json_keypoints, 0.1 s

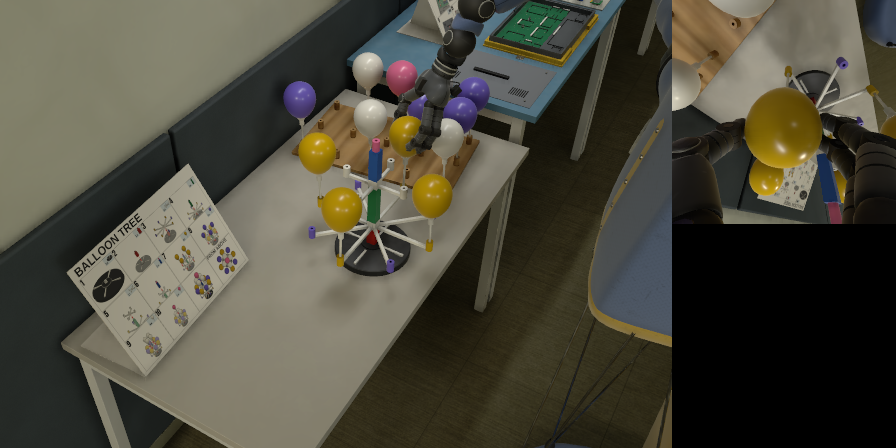R 672 -396 1016, 34 29 -89, -69 72 -3, 85, tips 0 -56 176, 15 53 178, -15 50 178. Base. Camera 218 1142 2138, 29 -69 -67, -92 -39 -1
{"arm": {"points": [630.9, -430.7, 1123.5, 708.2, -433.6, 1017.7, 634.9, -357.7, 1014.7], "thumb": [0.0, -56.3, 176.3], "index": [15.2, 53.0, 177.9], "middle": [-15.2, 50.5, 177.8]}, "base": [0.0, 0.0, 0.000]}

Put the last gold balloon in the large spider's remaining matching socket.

{"arm": {"points": [630.6, -431.5, 1113.4, 702.7, -428.9, 1007.4, 639.6, -363.7, 1004.9], "thumb": [0.0, -43.7, 175.4], "index": [15.2, 42.6, 177.1], "middle": [-15.2, 40.2, 176.9]}}
